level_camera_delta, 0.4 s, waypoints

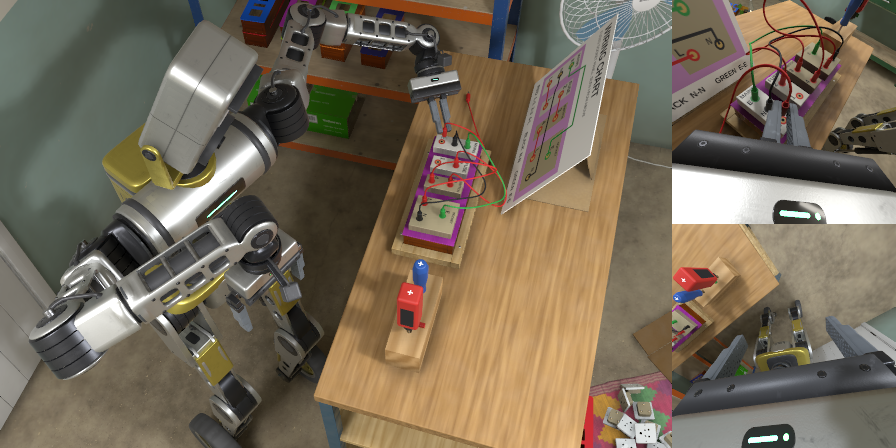R -185 1101 621, 0 100 0, -66 0 -75, 110. L 143 1388 1209, 18 50 -85, -98 0 -20, 9. Base. Camera 1505, -6 82 57, 100 7 0

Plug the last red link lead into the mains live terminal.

L495505499499500499491 B500500500
